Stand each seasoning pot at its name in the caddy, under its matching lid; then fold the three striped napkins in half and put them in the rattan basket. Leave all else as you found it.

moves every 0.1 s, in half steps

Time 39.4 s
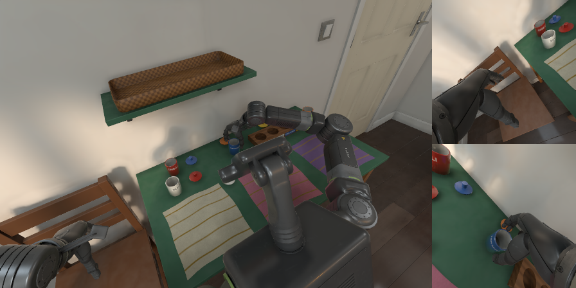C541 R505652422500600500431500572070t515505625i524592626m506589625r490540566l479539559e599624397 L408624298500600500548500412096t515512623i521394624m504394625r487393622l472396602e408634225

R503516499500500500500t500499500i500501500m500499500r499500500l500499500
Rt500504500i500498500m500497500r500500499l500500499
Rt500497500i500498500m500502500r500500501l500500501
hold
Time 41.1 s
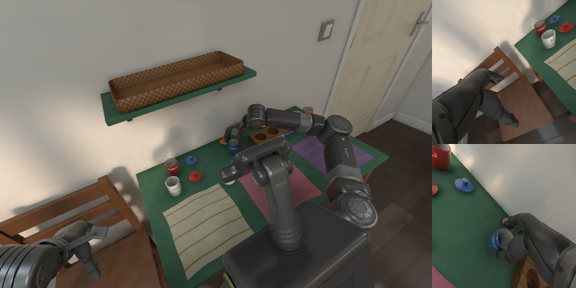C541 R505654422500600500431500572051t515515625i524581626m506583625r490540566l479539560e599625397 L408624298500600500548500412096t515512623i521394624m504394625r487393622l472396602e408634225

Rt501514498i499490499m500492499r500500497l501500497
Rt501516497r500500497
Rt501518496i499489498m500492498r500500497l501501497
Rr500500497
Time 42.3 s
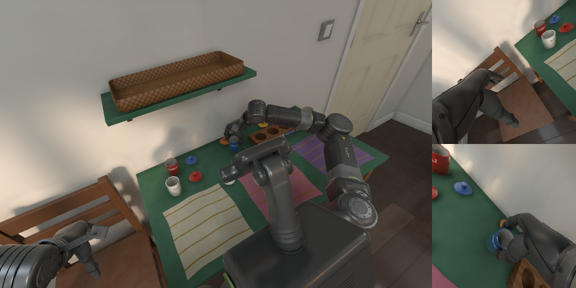C541 R505650422500600500431500572047t515517624i524578625m506579625r490541557l478541552e599623397 L408624298500600500548500412096t515512623i521394624m504394625r487393622l472396602e408633225

R533446515500502500500e514480492
R558460527r500501499e532492489
R576476538500504500500
R579488539500504500500
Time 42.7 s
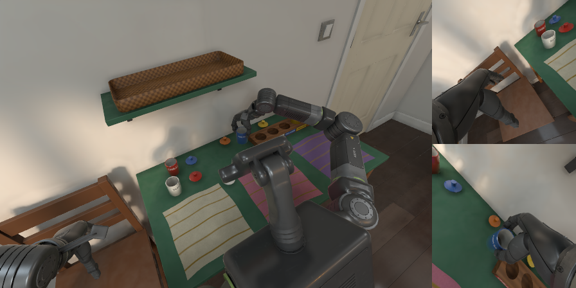C541 R514642427500600500432500573047t515517624i524578625m506579625r490542556l478542551e605620394 L408624298500600500548500412096t515512623i521394624m504394625r487393622l472396602e408633225

R582496538
R582498538500502500500
R581496540500504500500
R581496540
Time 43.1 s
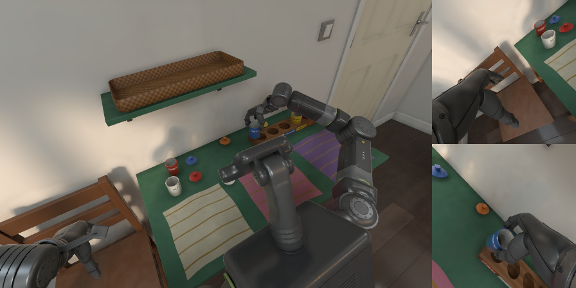C541 R532641436500600500434500575047t515517624i524578625m506579625r490542556l478542551e615623390 L408624298500600500548500412096t515512623i521394624m504394625r487393622l472396602e408633225

R581496540501504498500e540506479
R579498539e536504479
R581496540500504500500e536506478
R581494540
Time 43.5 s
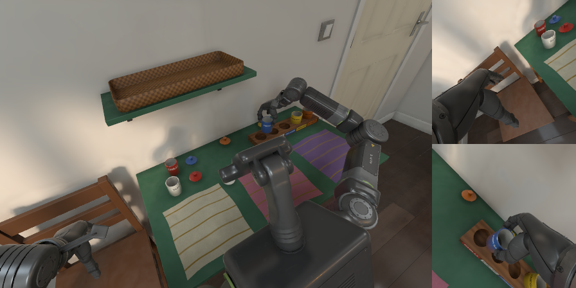C541 R546641443500600500435500576047t515517624i524578625m506579625r490542556l478542551e623625386 L408624298500600500548500412096t515512623i521394624m504394625r487393622l472396602e408633225

R580496537500502500500
R579496539500502500500
R579496539500504500500
R578498536
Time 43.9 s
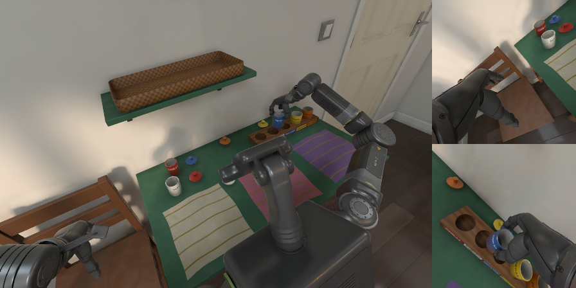C541 R564641452500600499437500578047t515517624i524578625m506579625r490542556l478542551e628626383 L408624298500600500548500412096t515512623i521394624m504394625r487393622l472396602e408633225

R566504530
R551510524503502499500
R529516513
R513516505
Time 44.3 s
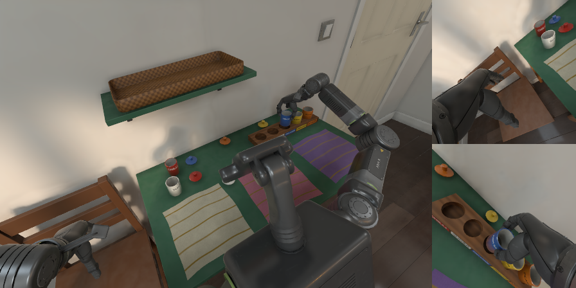C541 R573644456500600500437500578047t515517624i524578625m506579625r490542556l478542551e630628381 L408624298500600500548500412096t515512623i521394624m504394625r487393622l472396602e408633225

R503510499
hold
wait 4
R499496497
R497496497
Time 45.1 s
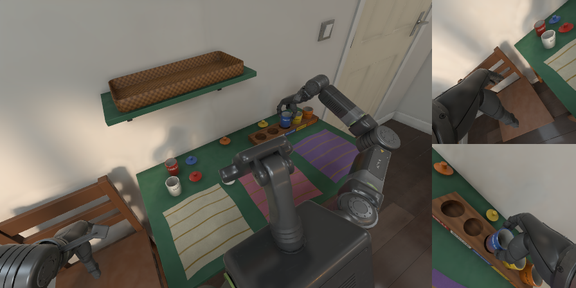C541 R573645456500600500438500578047t515517624i524578625m506579625r490542556l478542551e631629381 L408624298500600500548500412096t515512623i521394624m504394625r487393622l472396602e408633225

hold
hold
hold
R501500498
R503504499
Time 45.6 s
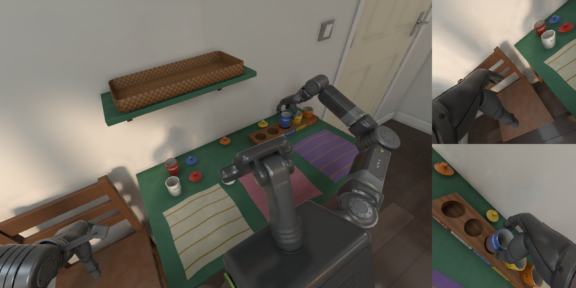C541 R573645456500600500438500578047t515517624i524578625m506579625r490542556l478542551e631629381 L408624298500600500548500412096t515512623i521394624m504394625r487393622l472396602e408633225

R503508499
R501508498
R501508498
R501510498
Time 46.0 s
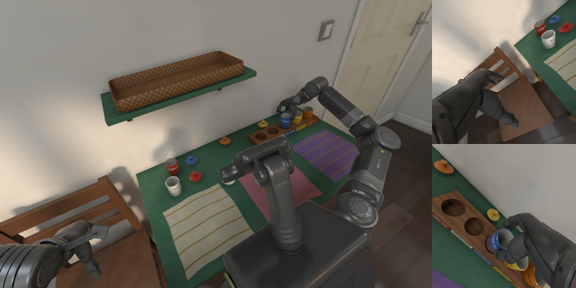C541 R573647456500600500438500578047t515517624i524578625m506579625r490542556l478542551e631629380 L408624298500600500548500412096t515512623i521394624m504394625r487393622l472396602e408633225

R501510498
R501508498
R501508498
R501508498
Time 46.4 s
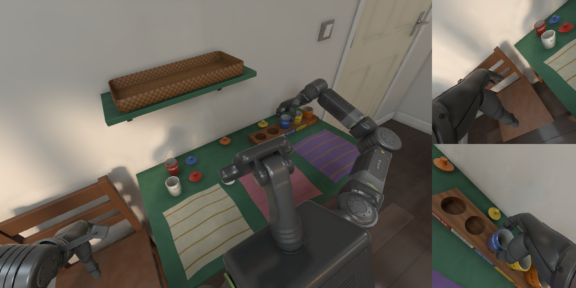C541 R573650456500600500438500578047t515517624i524578625m506579625r490542556l478542551e632630380 L408624298500600500548500412096t515512623i521394624m504394625r487393622l472396602e408633225

R501510498
R501510498
R501510498
R501508498
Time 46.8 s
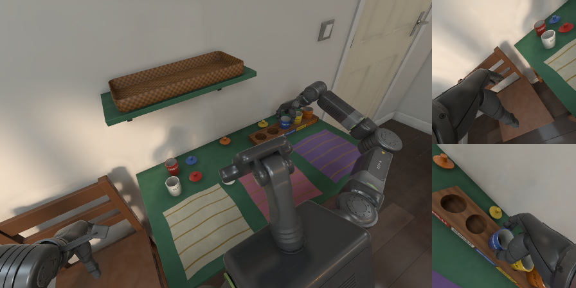C541 R573652456500600501438500578047t515517624i524578625m506579625r490542556l478542551e632631379 L408624298500600500548500412096t515512623i521394624m504394625r487393622l472396602e408633225

R501508498e503496497
R501496498e497500503
hold
hold
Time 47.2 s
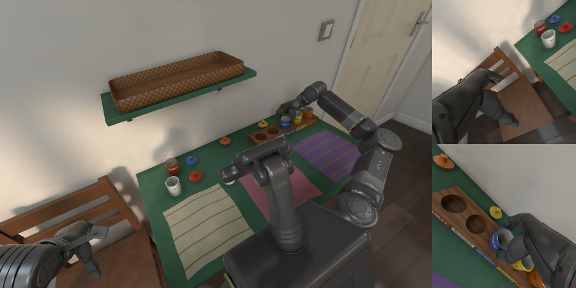C541 R573652456500600500438500578047t515517624i524578625m506579625r490542556l478542551e632631380 L408624298500600500548500412096t515512623i521394624m504394625r487393622l472396602e408634226

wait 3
R501498498t501510499i499494500m500496500
Rt500501500i500499500m500499500
Rt500499500i500501500m500501500
Rt500499500i500501500m500501500
Rt500498500i500502500m500502500
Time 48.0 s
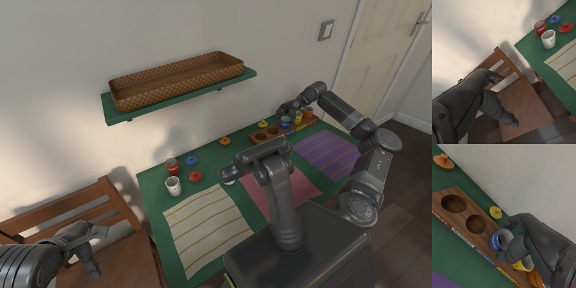C541 R573652456500600500438500578050t515515624i524580625m506580625r490542556l478542551e632631379 L408624298500600500548500412096t515512623i521394624m504394625r487393622l472396602e408633226

Rt500498500i500503500m500503500
Rt500491500i500508500m500508500r500499502l500499502
Rt500490500i500509500m500509500r500498506l500499503
Rt500492500m500506500
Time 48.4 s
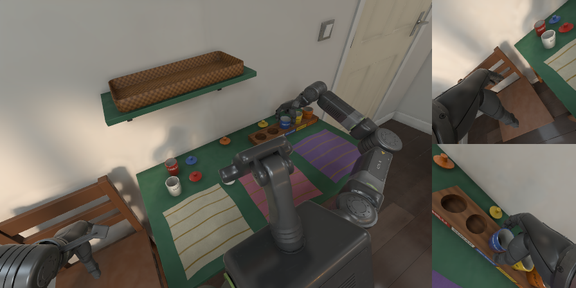C541 R573652456500600500438500578069t515506624i524589626m506589625r490540560l478541554e632631379 L408624298500600500548500412096t515512623i521394624m504394625r487393622l472396602e408633226

Rl501498504
Rr500500502
Rr500500502l501499503
Rr500500502
Rr500500502l500500502
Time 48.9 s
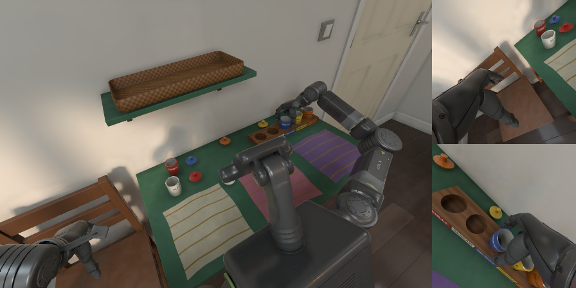C541 R573652456500600500438500578072t515503624i524590625m506590625r490540565l479539559e632631379 L408624298500600500548500412096t515512623i521394624m504394625r487393622l472396602e408633226

Rr500500502
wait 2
R501484498
R501468498t500499500i499502500m500502500
R499446497499500502500
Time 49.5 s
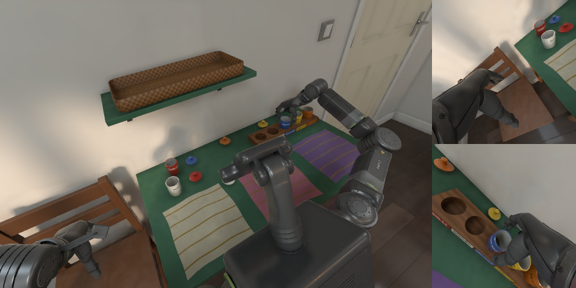C541 R573648456500600500438500578074t515503624i524591625m506591625r490540566l479539559e632630380 L408624298500600500548500412096t515512623i521394624m504394625r487393622l472396602e408633226

R492434493t500498500
R464438476498498499500i500501500
R437456458498496499500
R418478445500494500500
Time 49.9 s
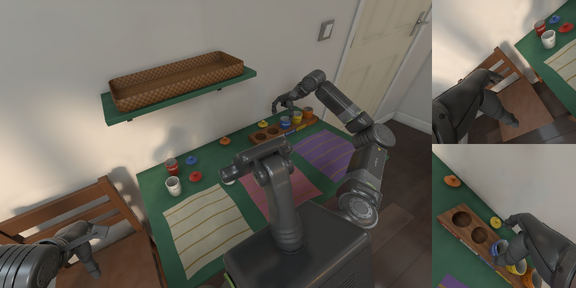C541 R564638451500600499436500577076t515501624i523592625m506592625r490540566l479539559e628627383 L408624298500600500548500412096t515512623i521394624m504394625r487393622l472396602e408633226

R413490441500492500500e483490511
R412498440500492500500e477490515
R412498440500492500500e475488516
R412502440500492500500
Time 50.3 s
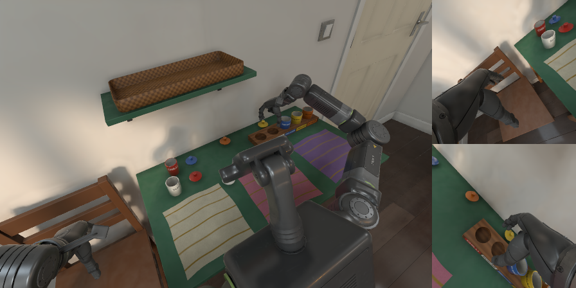C541 R546638439500600500432500573076t515501624i523592625m506592625r490540566l479539559e624625386 L408624298500600500548500412096t515512623i521394624m504394625r487393622l472396602e408633225

R411500442499492502500
R412500440499492502500
R412500438499492502500
R413498441500494500500e450486524
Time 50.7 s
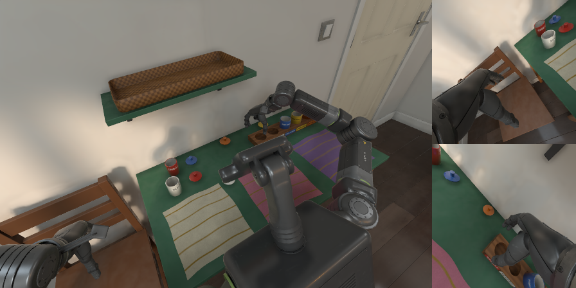C541 R528638427500600500428500570076t515501624i523592625m506592625r490540566l479539559e616624390 L408624298500600500548500412096t515512623i521394624m504394625r487393622l472396602e408633225

R412498440500492500500e444482523
R412498440500492500500e438482523
R412498440499492502500e432480521
R412500440499494502500
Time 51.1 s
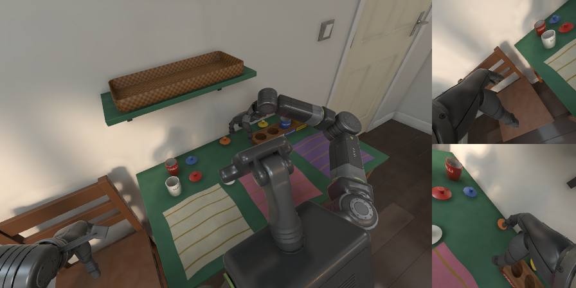C541 R510638415500600499425500566076t515501624i523592625m506592625r490540566l479539559e604620395 L408624298500600500548500412096t515512623i521394624m504394625r487393622l472396602e408633225

R413500443500494500500m500501500
R413500441500492500500
R413500441500492500500
R413500441499492502500e417482504
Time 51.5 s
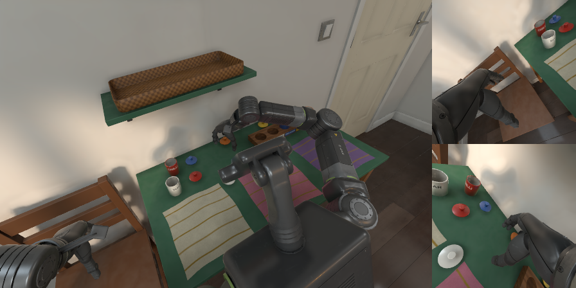C541 R494639405500600499422501563077t515501624i523592625m506593625r490540566l479539559e588617398 L408624298500600500548500412096t515512623i521394624m504394625r487393622l472396602e408633225

R413498441499492502500
R413498441501492503500
R413500441500492500500t500499500i500501500
R413500441500494500500
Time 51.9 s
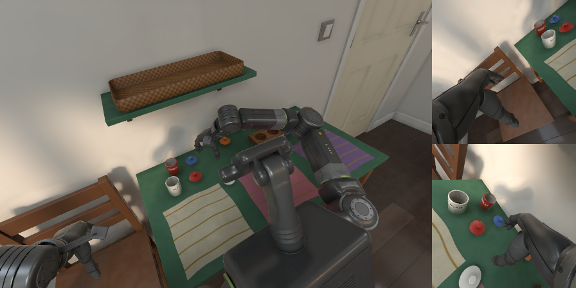C541 R474639392501600499418501558077t515501624i523593626m506593625r490540566l479539559e570614397 L408624298500600500548500412096t515512623i521394624m504394625r487393622l472396602e408633225

R413498441500494500500e409484480
R413500441501492503500e413484475
R413500441501492503500
R415504442499494502500
